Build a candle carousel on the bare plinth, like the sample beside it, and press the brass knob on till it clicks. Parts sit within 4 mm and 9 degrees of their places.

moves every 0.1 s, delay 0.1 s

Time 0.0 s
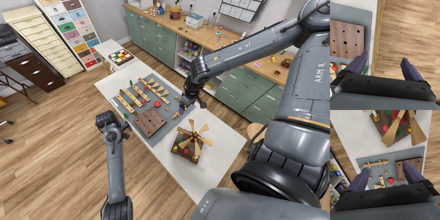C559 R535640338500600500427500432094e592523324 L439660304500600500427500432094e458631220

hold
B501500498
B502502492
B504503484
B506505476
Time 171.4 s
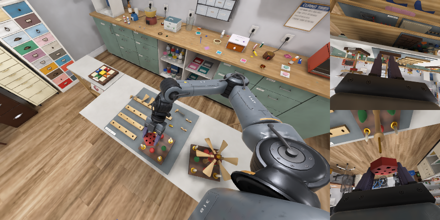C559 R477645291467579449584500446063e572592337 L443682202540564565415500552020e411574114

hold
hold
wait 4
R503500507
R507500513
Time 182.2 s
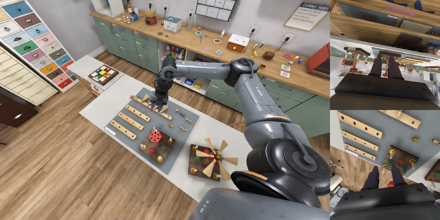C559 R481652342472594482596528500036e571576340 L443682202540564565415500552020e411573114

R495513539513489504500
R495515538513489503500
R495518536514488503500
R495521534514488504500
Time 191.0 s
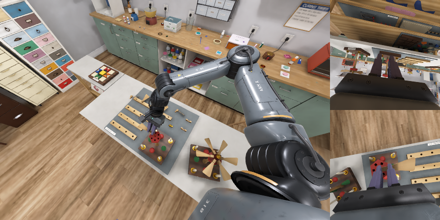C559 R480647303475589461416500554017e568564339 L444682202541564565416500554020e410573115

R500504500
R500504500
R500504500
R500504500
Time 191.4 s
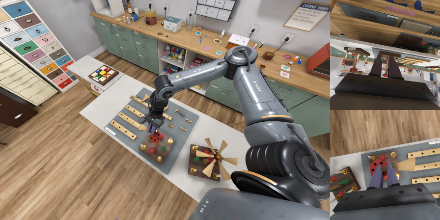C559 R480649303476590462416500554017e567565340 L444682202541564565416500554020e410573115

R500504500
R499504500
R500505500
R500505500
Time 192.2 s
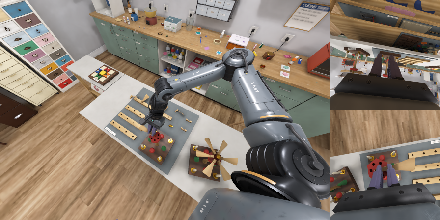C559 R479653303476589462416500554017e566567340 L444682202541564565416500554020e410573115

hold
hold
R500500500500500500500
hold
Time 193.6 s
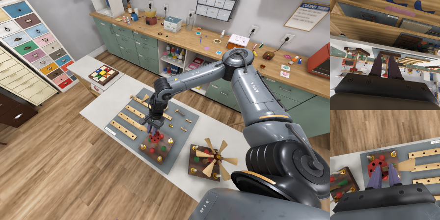C559 R479653303477589462416501554023e566567340 L444682202541564565416500554020e410573115

R504482506
R505471509
R506467515502500499507
R508479531506500496500
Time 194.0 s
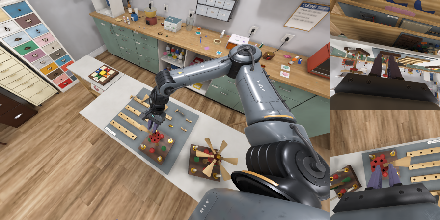C559 R481645306476589462416501554023e569563339 L444682202541564565416500554020e410573115

R509495545509500494500
R509506551509501494500
R509512552509501494500
R508518550509500494500e487495500
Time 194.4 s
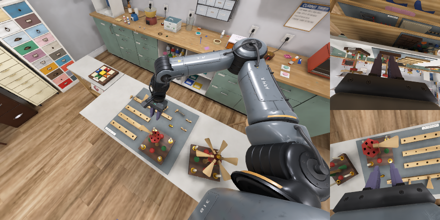C559 R485641323483594472416501554030e569558339 L444682202541564565416500554020e410573115

R508523548508500495500
R507527545508501496500
R507532542507501496500
R506537538507500496500
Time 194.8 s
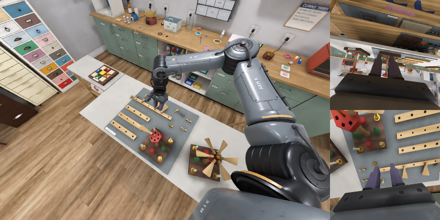C559 R486653347491598485416501554030e561559340 L443683202540564565415500552020e411574114

R506541533507500496500
R505544528506500497500
R504546525505500497500
R503544520505500498500
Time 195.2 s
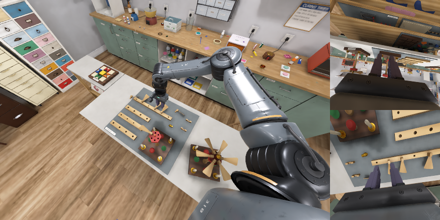C559 R489671361497600493416501554030e553566340 L443683202540564565415500552020e411574114

R502539515505500498500
R502530510
R501519506502501499500
R501510503
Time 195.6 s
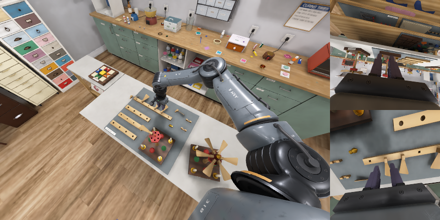C559 R490686367500600498416501554030e545575339 L443683202540564565415500552020e411574114

R500505502501500500500
hold
R500501500
hold
hold
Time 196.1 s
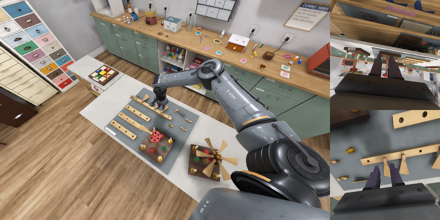C559 R490689368500600500416500555030e544577338 L443683202540564565415500552020e411574114

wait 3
R500508500
R500517500500499500500
R500524499
R500527499500499501500
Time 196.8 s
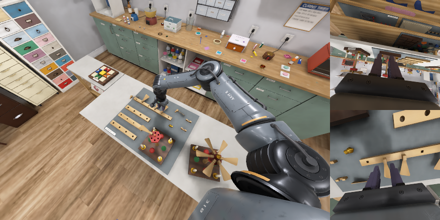C559 R490691368500600500416500555030e543580338 L443683202540564565415500552020e411574113

R500525499
R500522500
R499517500
R500512500
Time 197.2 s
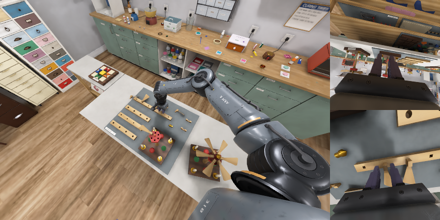C559 R490703368499600499415500553030e540587336 L443683202540564565415500552020e411574114

R500507501500500500500
R500505500
hold
hold
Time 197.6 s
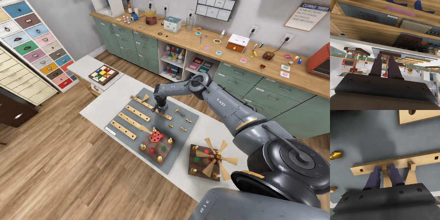C559 R490707368499600499415500553030e538590334 L443683202540564565415500552020e411574114

R500499501500500500470
hold
R500500500
hold
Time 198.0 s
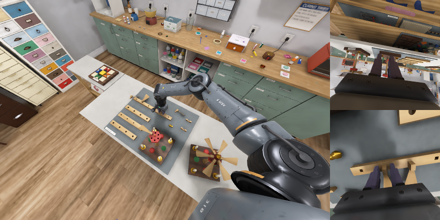C559 R490707368499600499415500553029e538590334 L443683202540564565415500552020e411574114

hold
hold
hold
hold
R500491500
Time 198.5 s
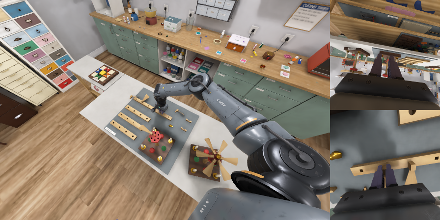C559 R490707368499600499415500553011e538590334 L443683202540564565415500552020e411574114

R500480500
R500468499
R500461497500501500500
R500455492500503500500
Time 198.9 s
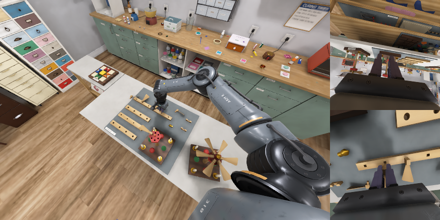C559 R490697367499600500416499554011e541584337 L443683202540564565415500552020e411574114

R500452486499505500500
R500452481499505500500
R500453477500506499500
R499455473500507499500
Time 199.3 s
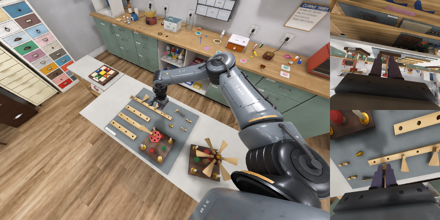C559 R490676361499600500419499559011e551571340 L443683202540564565415500552020e411574113

R499458470499507499500e514477501
R500461465499507499500e512478500
R500464461499508499500
R499469458500508500500e504481498
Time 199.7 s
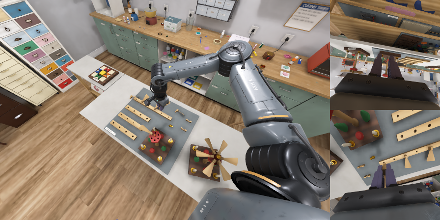C559 R490659349499600500425499567011e557561341 L443683202540564565415500552020e411574114

R499474455500509500500e499479497
R499479452499510500500e494479496
R499484450499510499500e490481496
R499489449499511499500e485487496
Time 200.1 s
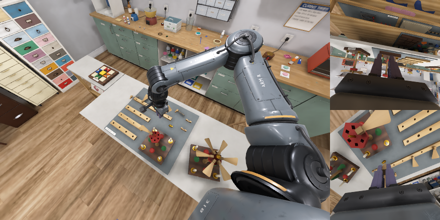C559 R492645326499600500438499579011e561552338 L444682202541564565416500554020e410573115

R499493450499511500500
R499500457500511500500
R499508467500509500500
R499514482499505500500
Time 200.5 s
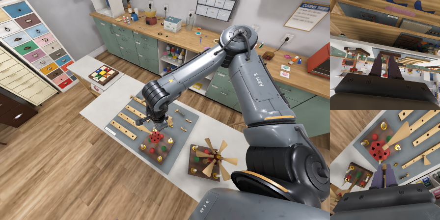C559 R491644306500600500452499588011e553548337 L444682202541564565416500554020e410573115

R500517495499502500500
R500512500
R500506501
R500503500
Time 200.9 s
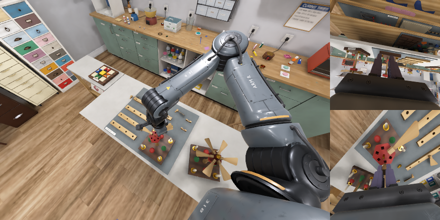C559 R491649303500600499454500589011e550552337 L444682202541564565416500554020e410573115

R500501500
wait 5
R499501500
R498503500501501500500
R497505500
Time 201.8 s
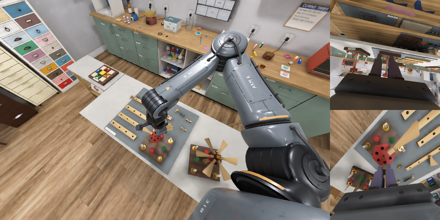C559 R491650303500600500455500589011e550553337 L444682202541564565416500554020e410573115

R498505500
R499504500
R500504500
R501504500
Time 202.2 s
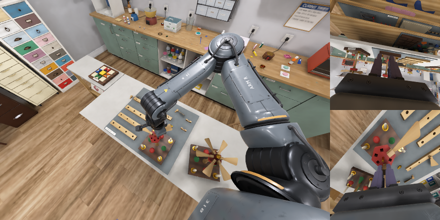C559 R490652303500600500455500589011e548554337 L444682202541564565416500554020e410573115

R501503500
R500503500
R500504500
R500505500
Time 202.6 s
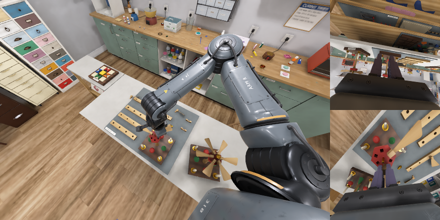C559 R490654303500600500455500589011e548555337 L444682202541564565416500554020e410573115

R500506500
R500506500
R500505500
R500503500
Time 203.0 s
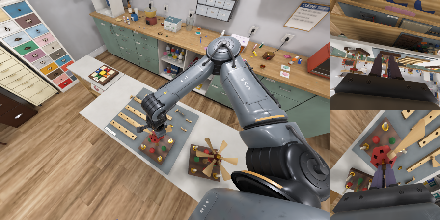C559 R490656303500600500455500589011e547556337 L444682202541564565416500554020e410573115

hold
hold
R500500500
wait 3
R500500500500500500510
R500500500500500500506
hold
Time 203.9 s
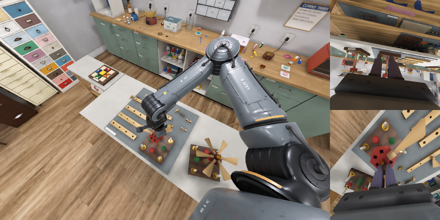C559 R490656303500600500455500589011e547556337 L444682202541564565416500554020e410573115

hold
R500497500
R500489500
R501479501500500501500
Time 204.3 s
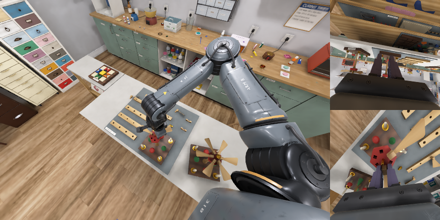C559 R490656303500600500455500589017e547556337 L444682202541564565416500554020e410573115

R500468502500501502500e513478499
R499465506500504503519e516470497
R498478515500509506500e523482499
R497494523500512510500e532501503
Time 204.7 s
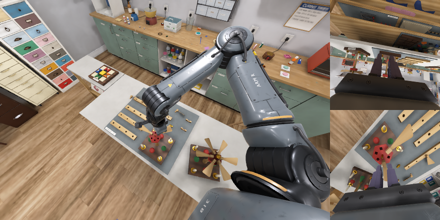C559 R490644304497600501458498591017e552547336 L444682202541564565416500554020e410573115

R497501528500514512500e536510504
R497502531500514512500
R496504534501514512500
R496506536501514512500
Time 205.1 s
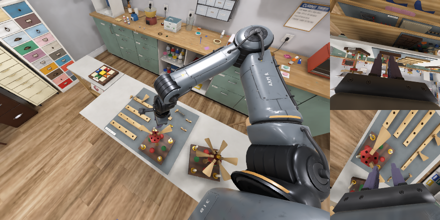C559 R489642314483598502475493597036e568550338 L444682202541564565416500554020e410573115

R496508537500514512500
R496510538500513512500
R497513539501514511500
R498516540501514511500
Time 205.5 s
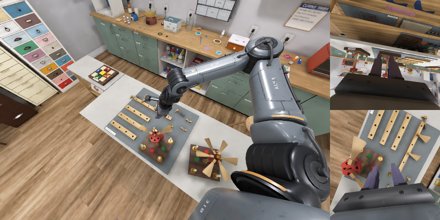C559 R487645330467594508497490599036e581557337 L444682202541564565416500554020e410573115

R497520540501514512500
R497524539501514512500e513516497
R497528537501514512500e507515499
R497532536501513512500
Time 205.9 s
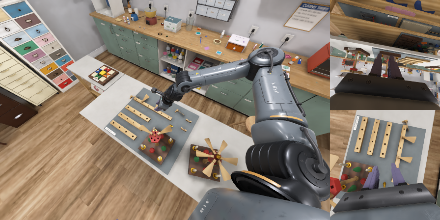C559 R486654350453586520523491597036e588565336 L444682202541564565416500554020e410573115

R498538533501513512500
R498542530501513512500
R497542524500512511500
R498538519500510509500
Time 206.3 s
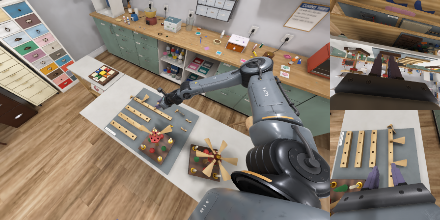C559 R486671366444576531544495590036e587574336 L444682202541564565416500554020e410573115

R498530512501507507500
R498520506501504504500
R498511503500502502500
R498505502500501502500
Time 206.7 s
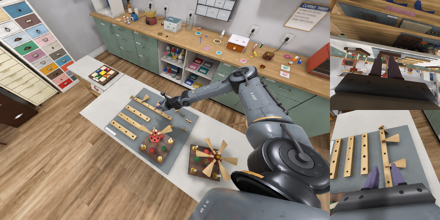C559 R486684372440570539554500584036e583583336 L444682202541564565416500554020e410573115

hold
hold
hold
hold
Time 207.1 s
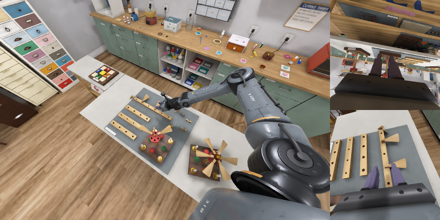C559 R485686372439569539555501584036e582585336 L444682202541564565416500554020e410573115

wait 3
R496507502
R492515505500501499500e483507502
R489520506e479511501
R488521508e479515499
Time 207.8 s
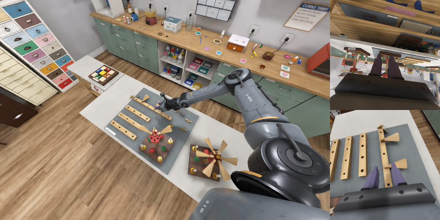C559 R483689373440570539555500583036e578586336 L444682202541564565416500554020e410573115

R490522507e479514498
R491520506
R493515505
R495510504
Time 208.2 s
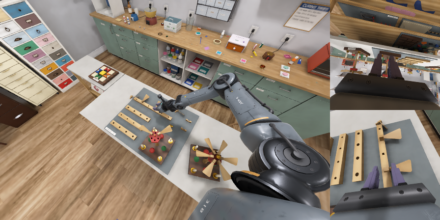C559 R479698377440570539555500583036e569592336 L444682202541564565416500554020e410573115

R497506502
R498503501
R499501500
hold
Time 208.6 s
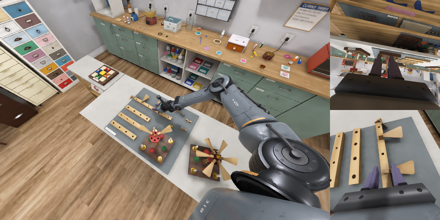C559 R477701378440570540556500583036e566595335 L444682202541564565416500554020e410573115

R500500500500500500464
hold
R500500500
hold
hold
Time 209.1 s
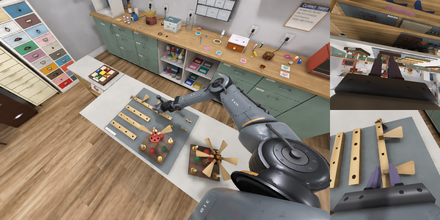C559 R477701378440570540556500583026e566595335 L444682202541564565416500554020e410573115

hold
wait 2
R500493500
R500484500
R500478501
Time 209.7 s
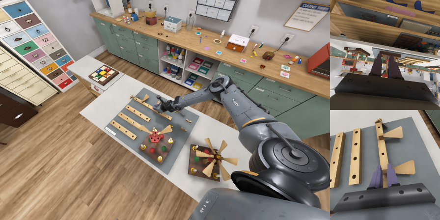C559 R477700378440570540556500583017e567594335 L444682202541564565416500554020e410573115

R500477501
R500481500
R500487500
R500492499
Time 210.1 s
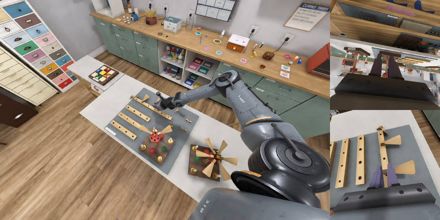C559 R477691378440570540556500583017e571589337 L444682202541564565416500554020e410573115

R500495500
hold
hold
hold
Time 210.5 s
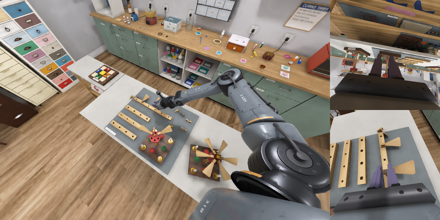C559 R477688378440570540556500583017e572587337 L444682202541564565416500554020e410573115

B496499500
B485496500
B470491500
B457487500
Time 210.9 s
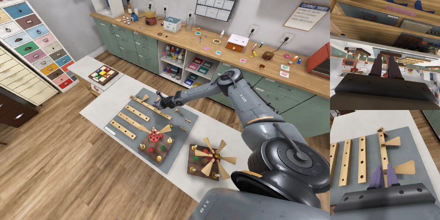C559 R477689381440570539554500584017e574588341 L446682205540564565415500552020e415574116

B451486500
B453487500
B461489500
R498499501 B475493500
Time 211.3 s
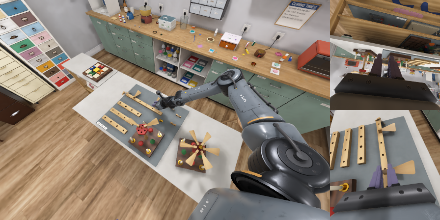C559 R484693376440570539554500584017e577591338 L453686200540564565415500552020e418577113

hold
hold
hold
hold
